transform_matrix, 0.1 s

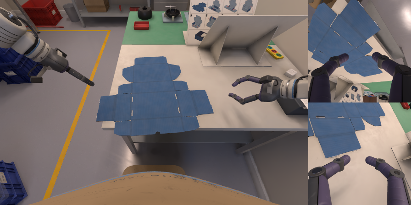R 439 -334 920, 53 55 -64, 85 -36 39, 29, tips 0 -26 145, 0 19 144. L 435 256 976, 16 -39 -91, 62 76 -21, 46, tips 0 33 146, 0 -30 146. Base. Head 0 56. Camera 93 -1 1338, 56 0 -83, 0 -100 0
right matrix: 0.016 0.846 0.533 0.439 0.748 -0.364 0.555 -0.334 0.663 0.390 -0.639 0.920; gripper: 0.029; thumb: 0.000 -0.026 0.145; index: 0.000 0.019 0.144
left matrix: -0.767 0.620 0.162 0.435 0.529 0.756 -0.385 0.256 -0.362 -0.210 -0.908 0.976; gripper: 0.046; thumb: 0.000 0.033 0.146; index: 0.000 -0.030 0.146
base: 0.000 0.000 0.000
head: 0.000 0.979

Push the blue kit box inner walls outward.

right matrix: 0.119 0.858 0.500 0.475 0.688 -0.435 0.581 -0.305 0.716 0.275 -0.642 0.893; gripper: 0.048; thumb: 0.000 -0.032 0.146; index: 0.000 0.033 0.146
left matrix: -0.933 0.301 0.198 0.456 0.189 0.877 -0.441 0.242 -0.306 -0.374 -0.875 0.962; gripper: 0.048; index: 0.000 -0.032 0.147
head: 0.002 0.978
